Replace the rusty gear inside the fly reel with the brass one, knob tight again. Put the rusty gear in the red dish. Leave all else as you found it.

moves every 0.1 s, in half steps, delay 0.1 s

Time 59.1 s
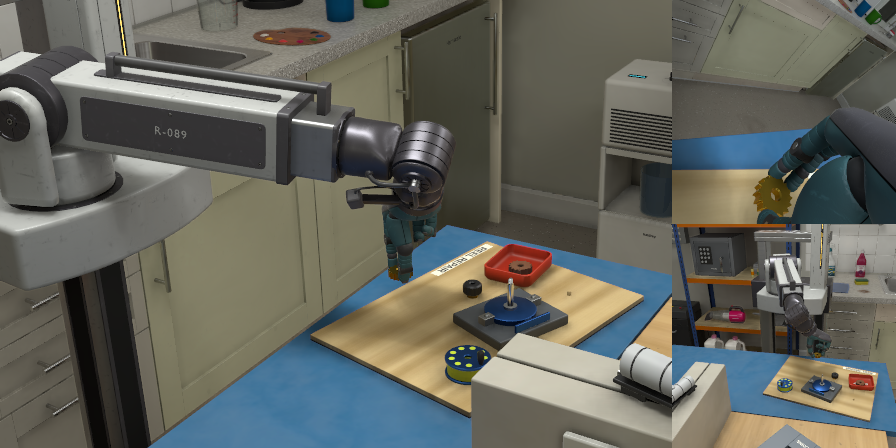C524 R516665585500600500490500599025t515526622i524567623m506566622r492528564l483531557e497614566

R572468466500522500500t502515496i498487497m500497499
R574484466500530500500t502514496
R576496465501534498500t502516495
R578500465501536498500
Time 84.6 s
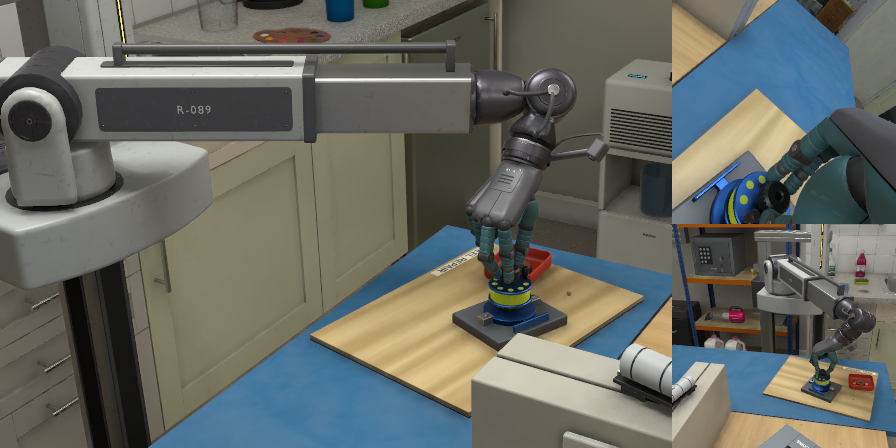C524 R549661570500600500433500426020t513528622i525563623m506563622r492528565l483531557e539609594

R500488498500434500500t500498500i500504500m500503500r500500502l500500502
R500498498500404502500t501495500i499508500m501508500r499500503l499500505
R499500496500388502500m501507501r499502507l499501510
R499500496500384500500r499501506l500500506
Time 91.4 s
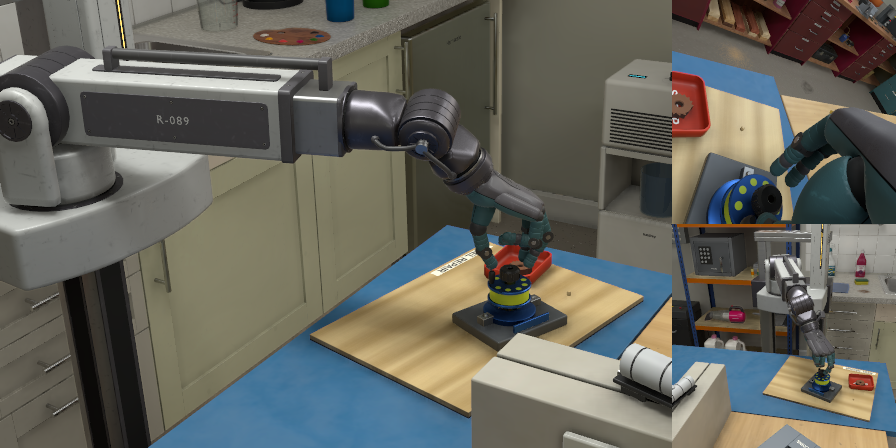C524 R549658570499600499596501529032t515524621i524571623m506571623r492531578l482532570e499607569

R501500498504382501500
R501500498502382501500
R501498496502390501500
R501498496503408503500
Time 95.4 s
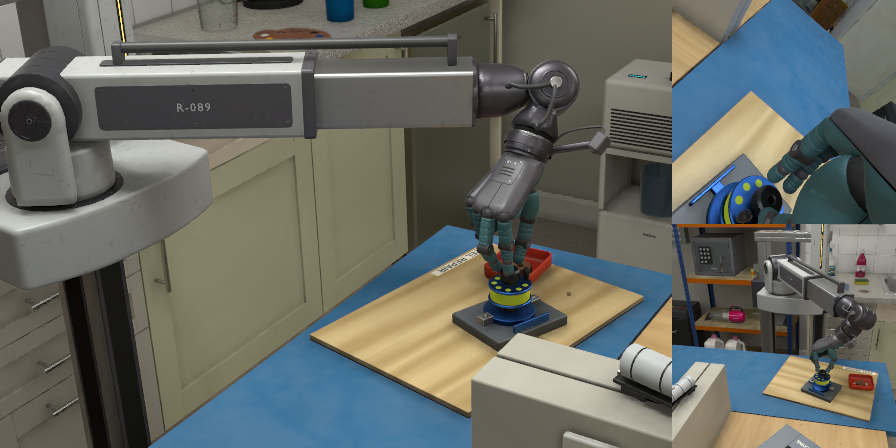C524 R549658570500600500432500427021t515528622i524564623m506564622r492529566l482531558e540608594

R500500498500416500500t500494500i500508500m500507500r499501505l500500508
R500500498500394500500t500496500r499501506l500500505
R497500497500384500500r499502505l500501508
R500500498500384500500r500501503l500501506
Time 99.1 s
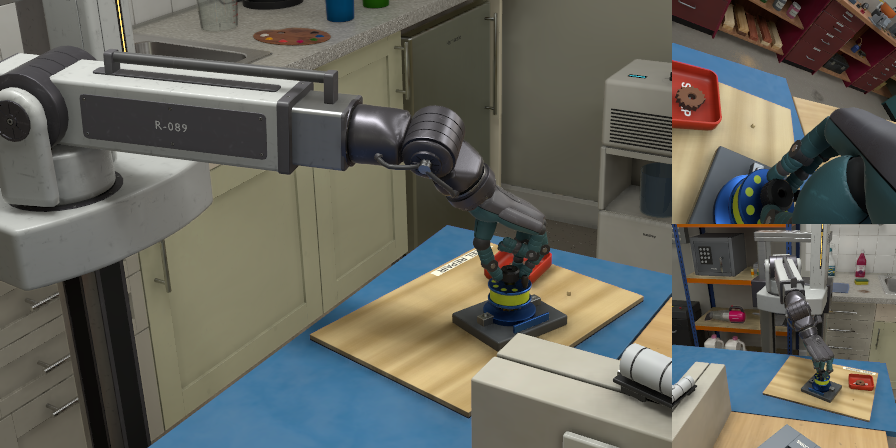C524 R549663570499600500599501517017t515531621i524563623m506564622r492528567l484530558e500610566

R501498498497608497500
R501498498498610499500r500500497l500501500
R501498496498612499500
R501498496498614499500
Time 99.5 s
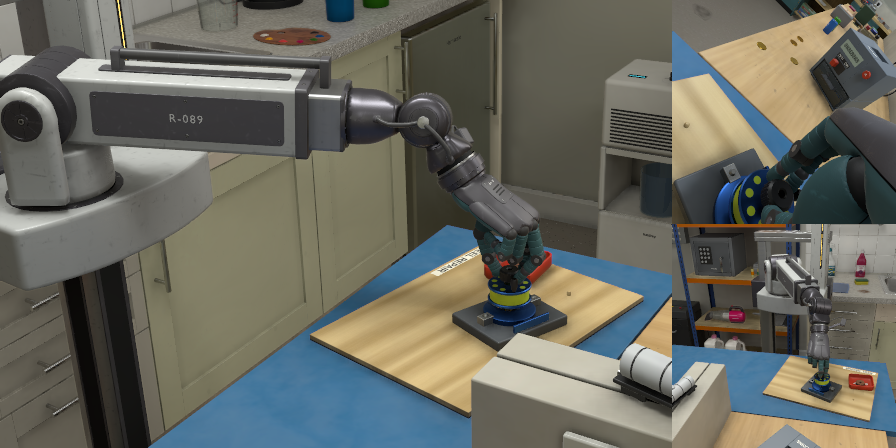C524 R549663570500600501582501443017t514531621i524562623m506564622r492528565l483531557e498610584

R501496496498616500500
R501496496498618500500
R501496496499616502500
R501496496499614502500t503515495i498492498
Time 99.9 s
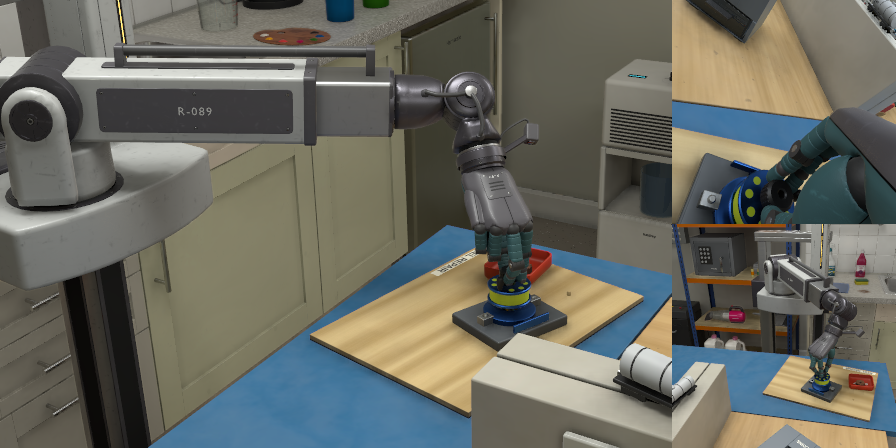C524 R549663570501600501514501401017t514531621i524562623m506564622r492528564l483531557e513611596

R501496496499598502500
R499496496499574502500t503513496i499493499m500496499
R499494496500544502500t502505498i500497499m500498499r500500499
R499492496t501500500i501500500m500500499r500500501
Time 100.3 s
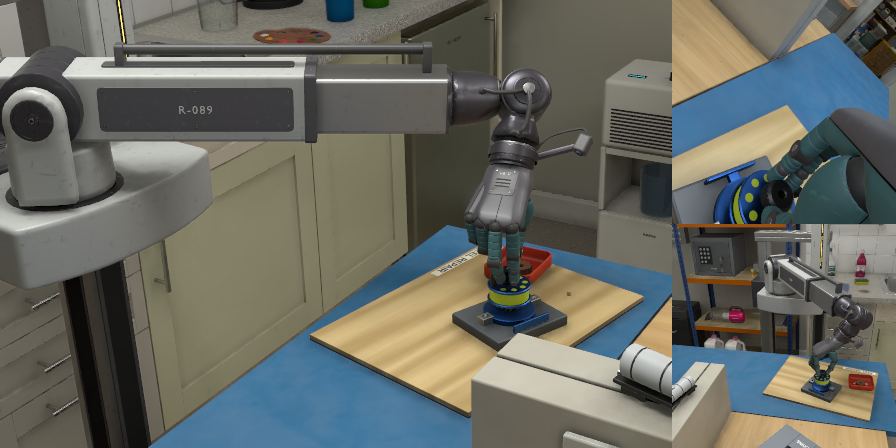C524 R549663570501600500454500411018t514531621i524562623m506564622r492528564l483531557e532611597

R500492498t500499500i500501500m500501500r499500500
R500492498500498502500t501500500r500500499
R500494498500478502500t501500500i499502500m500501500r500500499
R498496499500450502500t500498500i499503500m500502500
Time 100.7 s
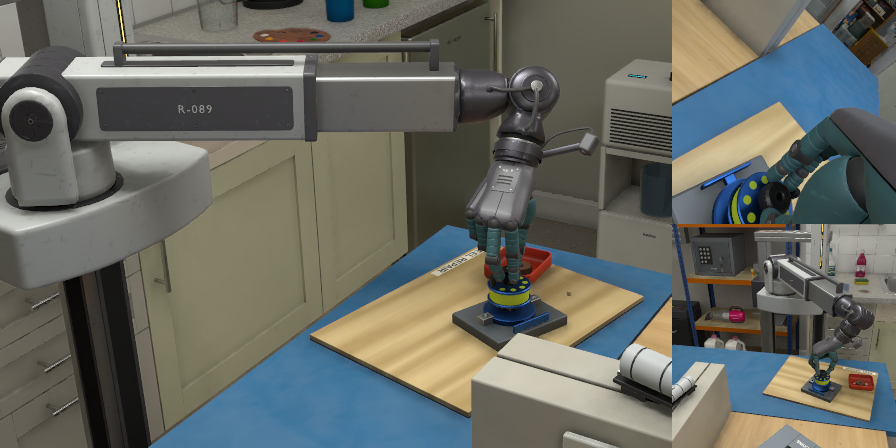C524 R549662570500600500452500412021t514529622i525563623m506566622r492528565l483531557e534610596

R498498499500420500500t500494500i500507500m500506500r500500502l500500502
R500500498500400500500t500494500i500508500r499501505l500500504
R500500498500386500500t501497500i500505500l500500509
R500500498500384500500m500500501r499503507l500500505
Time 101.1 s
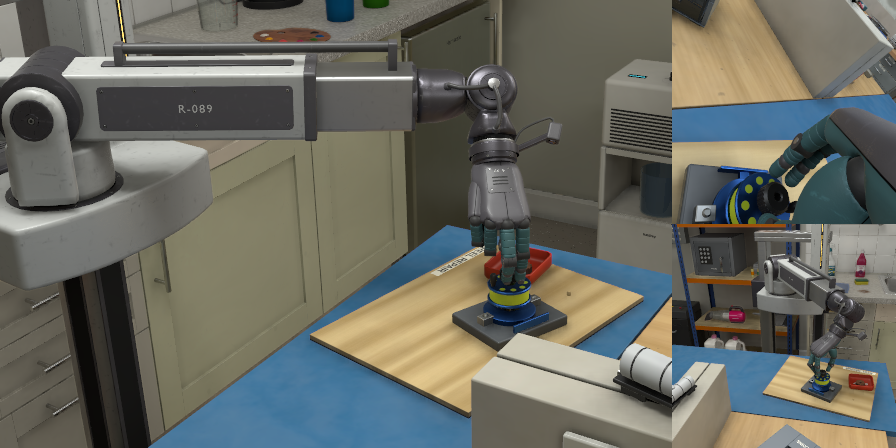C524 R549661570499600501510501400033t514523622i524571623m506572622r492529568l483531560e520609598

R498500499500398498500r500502505l500501508
R500500498500418498500t500502501i500498500m500500501r500502506l500501507
R499502496500436498500t500505500i500494500m500497500
R501504496500452498500i500494500m500494500
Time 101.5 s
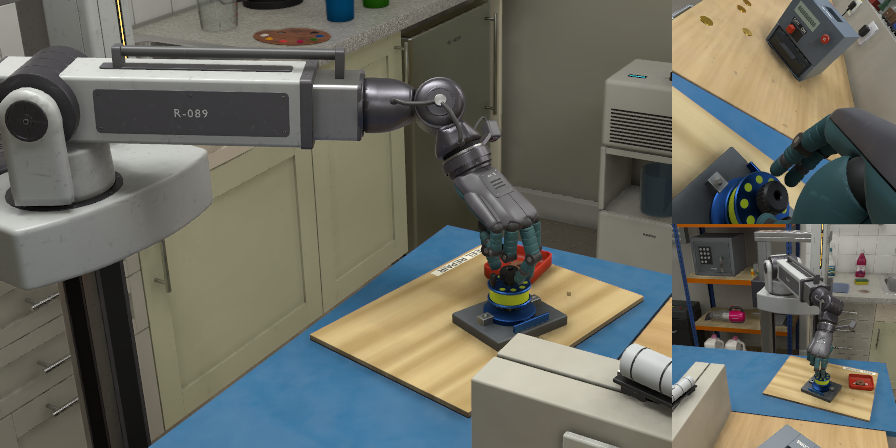C524 R549661570499600500570500428032t515524622i524570623m506572623r492531577l482532568e503609591

R500504498501472498500t500505500i500494500l500501502
R500506498t500504500m500494500
R500504498502498500500t500501500m500499500
Rt501507498i499496499m500497499r500499498l500500499
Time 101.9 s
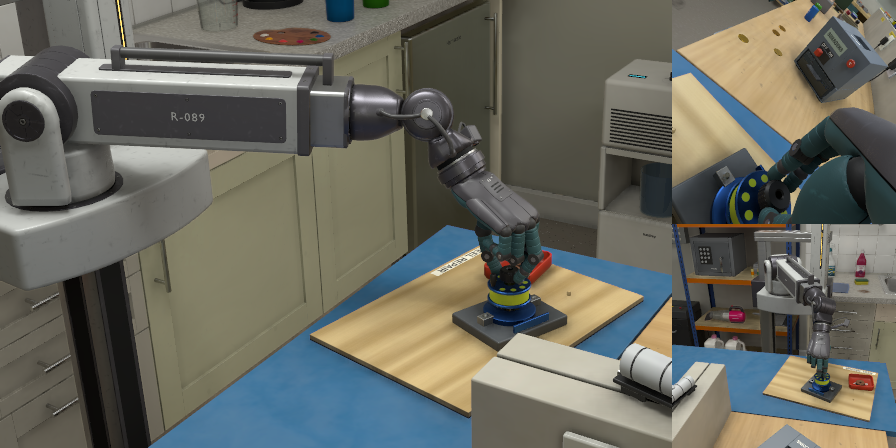C524 R549662570500600500581500441021t515529622i524564623m506565623r491532578l482532570e499610586

R501500496500500500500t502513495i499492498m500495497r500499496l501499496
Rt502516494i498491498m500493497
Rt502517494i498490498m499493497r500499496l502499496
R501500498500510500500t503523490i498487496m499491496r500499496l502500496
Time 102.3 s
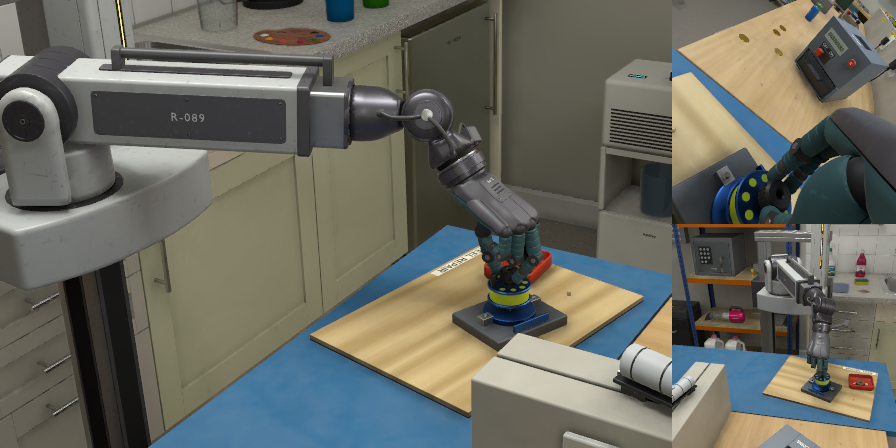C524 R549662570500600500581500442018t515530621i524563623m506563622r492531575l483531567e499610586

R501500498500524500500t503524490r500499496
R500500498500542500500t504526489i498485496m500490496r500499496l501499496
R499498496500558500500r500499496l500499496
R501498496500564500500r500499496
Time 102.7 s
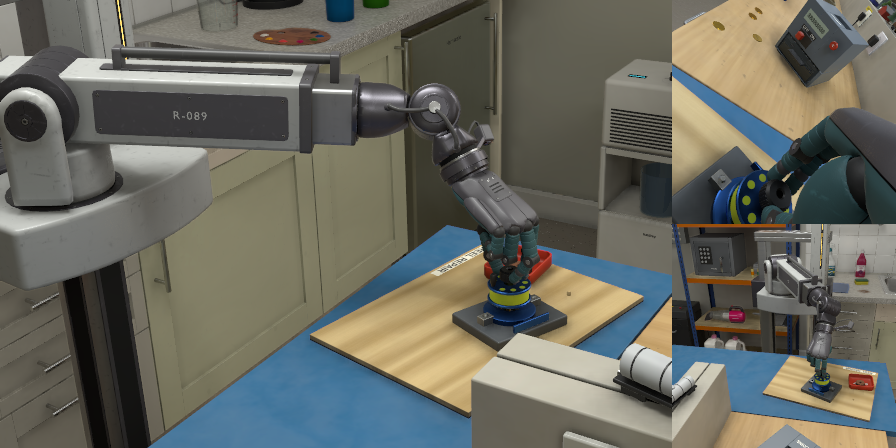C524 R549662570500600500567500426017t514531621i524563623m506562622r492530571l484531562e501610589

R501500496500566500500m499489496r500499496l500500497
R500500498500566500500m499490496r500499496
R500498498500566500500t506524490i498487496m500491496r500500496l500501498
R500498498500566502500t506523491i498488497m500492497r500500496
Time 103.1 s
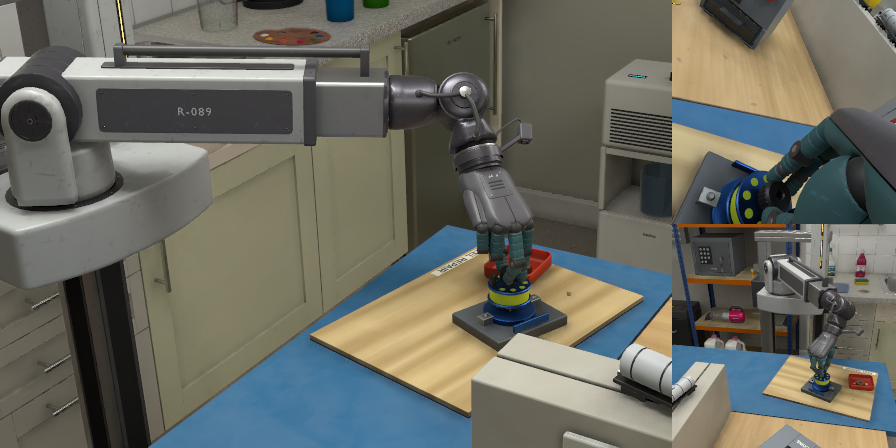C524 R549662570501600500525500403016t513531621i524562623m505562622r492528567l483530558e511611596

R500500498500564502500t506521492i498489497m500493497
R500500498500556500500t505519493i497490497
R500498498500542500500t505516495i498492498m500495498
R500498498500524500500t502507498i499497499m500498499r500500499
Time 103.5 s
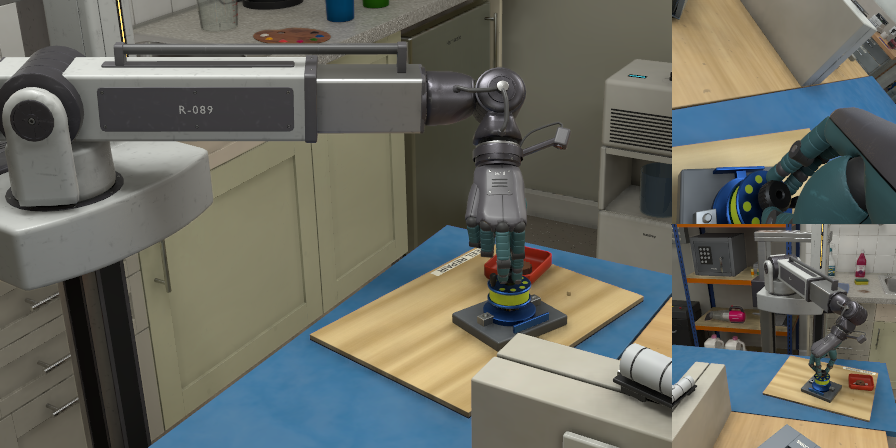C524 R549662570500600499483499401017t513530621i524562623m506562622r492529564l483531556e523611598

Rt501500500i501500500m500499500r500500501
R500496498t501500500m499500500
Rt501499500i500501500m500501500
hold
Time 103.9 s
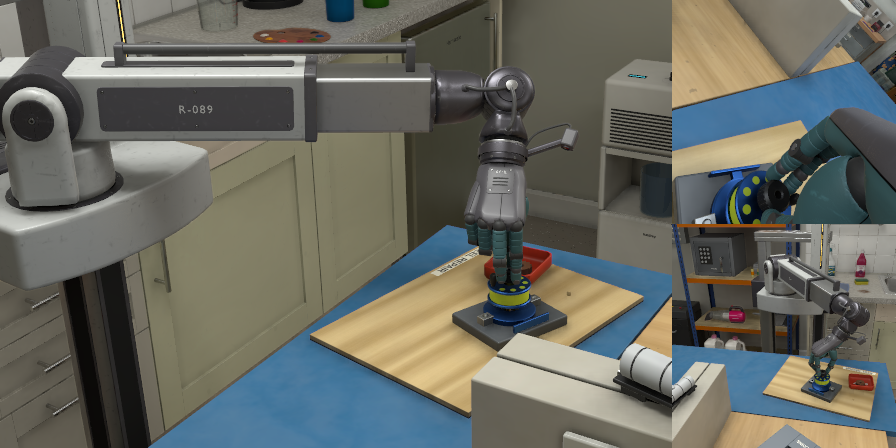C524 R549662570500600499476499403020t513528622i525563623m506564623r492529565l483531557e526610598

R501500498502500500500t501498499i499502500m500502499r500500499
Rt501495499i499507500m500506500r500500502l500500502
Rt501493500i499509500m500509500r500500505l500500504
R499500496t501493501i500509500m500509501r499502509l500500509
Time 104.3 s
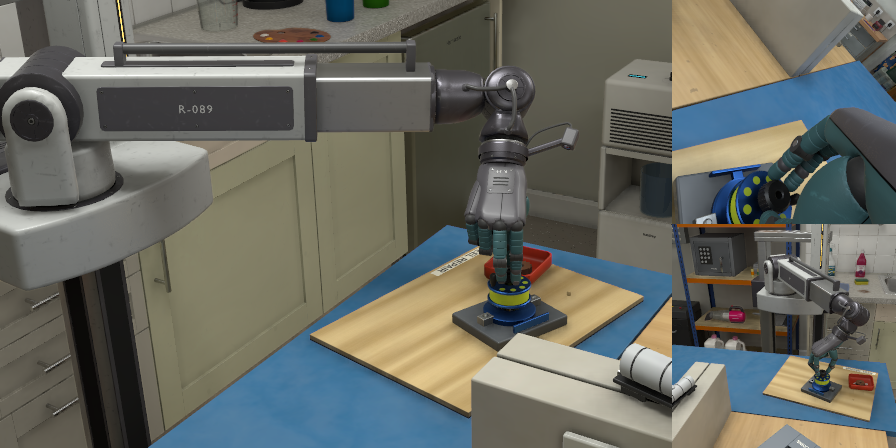C524 R549662570500600500476500403028t514525621i524568623m506568622r492529566l483531558e526610598

R499494496t501499501i500502500m500503501l500500505
R500482498t501498500i500503500m500503500r500501504l500500506
R498466499t501496500i500504500m500505500r500501503l500500505
R494446499499500494500m500504500r500501503l500501503
